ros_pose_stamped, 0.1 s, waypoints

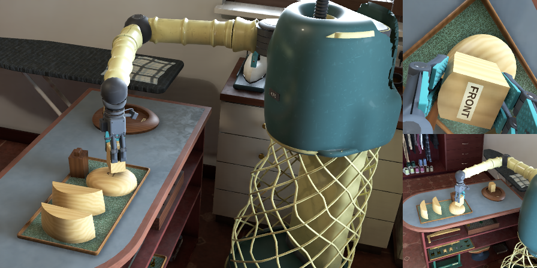R 744 -125 918, 1 0 -100, 11 99 0, 66. Base. Camera 1285 1393 1917, -43 -75 -50, -88 47 5
pose: {position: {x: 0.7436, y: -0.1255, z: 0.9176}, orientation: {x: 0.054, y: 0.999, z: 0.001, w: 0.003}}
gripper: {position: 0.0659}
base: {forward: 0.0000, left: 0.0000, turn_left: 0.000}

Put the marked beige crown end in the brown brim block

pose: {position: {x: 0.6998, y: -0.1916, z: 0.9190}, orientation: {x: 0.247, y: 0.969, z: 0.000, w: -0.001}}
gripper: {position: 0.0562}
base: {forward: -0.0002, left: 0.0000, turn_left: 0.001}
